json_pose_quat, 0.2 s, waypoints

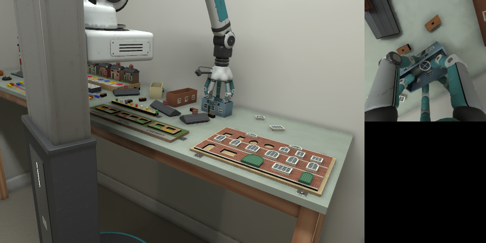R 573 -2 907, 0 0 -100, 99 16 0, 59, tips 0 -39 146, 30 -10 144, 21 30 146, -21 30 146, -32 -10 145. Base. Camera -316 -819 1244, 61 71 -35, 77 -63 6
{"arm": {"position": [0.573, -0.002, 0.907], "rotation": [0.001, 0.648, 0.761, 0.001], "gripper": 0.059, "thumb": [0.000, -0.039, 0.146], "index": [0.030, -0.010, 0.144], "middle": [0.021, 0.030, 0.146], "ring": [-0.021, 0.030, 0.146], "little": [-0.032, -0.010, 0.145]}, "base": [0.000, 0.000, 0.000]}

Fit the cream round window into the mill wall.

{"arm": {"position": [0.572, -0.002, 0.910], "gripper": 0.044, "thumb": [0.000, -0.032, 0.144], "index": [0.028, -0.009, 0.144], "middle": [0.018, 0.024, 0.144], "ring": [-0.019, 0.024, 0.144], "little": [-0.029, -0.009, 0.145]}, "base": [0.000, -0.001, 0.000]}
